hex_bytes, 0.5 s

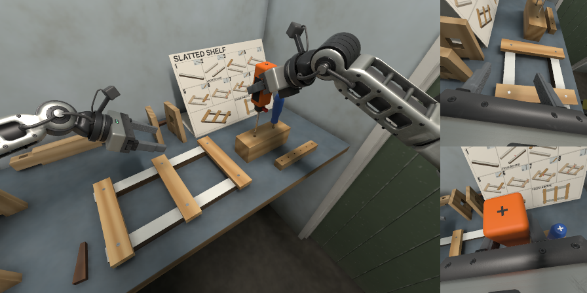R 106 223 485, -45 58 68, 83 0 55, 42. L -176 327 390, 72 57 39, 48 0 -88, 79. Base. Camera 457, 0 68 74, 100 0 0

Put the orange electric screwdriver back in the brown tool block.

6F07FC8BB800800800FCC800800800800800800478800800800
